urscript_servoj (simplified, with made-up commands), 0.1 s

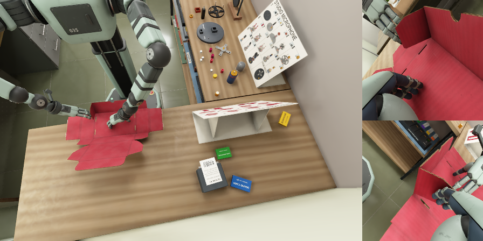R joints 105 42 23 116 7 -1 -114, 354 -190 851, -2 -15 -99, 12 98 -15, 81, tips 13 -32 89, 18 110 89, 3 111 91, -11 111 87. L joints 87 19 40 91 3 -7 -107, 422 25 813, 1 -2 -100, -2 100 -2, 81, tips 13 11 103, 18 -89 104, 3 -90 105, -11 -90 102. Torso joints 824. Base. Camera 830 279 1754, -36 8 -93, 19 98 2
right: servoj([1.8411, 0.7409, 0.4056, 2.0244, 0.1304, -0.0187, -1.9947])
right: rq_move(0)
right: set_thumb([0.013, -0.032, 0.089])
right: set_index([0.018, 0.110, 0.089])
right: set_middle([0.003, 0.111, 0.091])
right: set_ring([-0.011, 0.111, 0.087])
left: servoj([1.5230, 0.3382, 0.6988, 1.5863, 0.0457, -0.1281, -1.8588])
left: rq_move(0)
left: set_thumb([0.013, 0.011, 0.103])
left: set_index([0.018, -0.089, 0.104])
left: set_middle([0.003, -0.090, 0.105])
left: set_ring([-0.011, -0.090, 0.102])
set_torso([0.824])
set_base([0.000, 0.000, 0.0000])

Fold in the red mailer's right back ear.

right: servoj([1.8290, 0.8344, 0.3663, 2.0120, 0.0602, -0.0688, -2.0797])
right: set_index([0.018, 0.110, 0.090])
right: set_ring([-0.011, 0.111, 0.088])
left: servoj([1.5177, 0.3234, 0.6930, 1.5730, 0.0661, -0.1250, -1.8488])
left: set_index([0.018, -0.088, 0.105])
left: set_middle([0.003, -0.085, 0.107])
set_base([0.000, 0.000, 0.0001])
